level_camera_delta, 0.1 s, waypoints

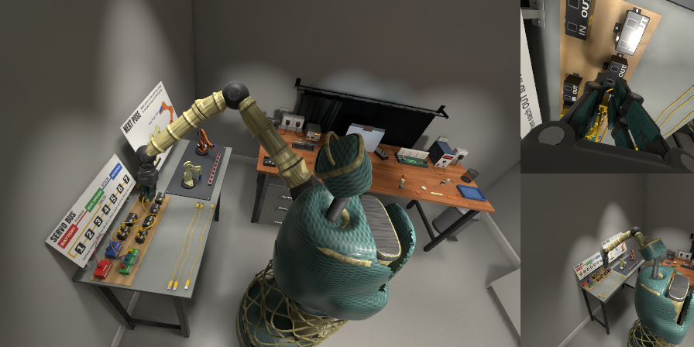R -402 1026 795, -2 97 -24, 100 -1 -9, 13. Base. Camera 1140, 10 70 71, 99 -15 0

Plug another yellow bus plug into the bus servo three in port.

R500520498499500500487 B500500500
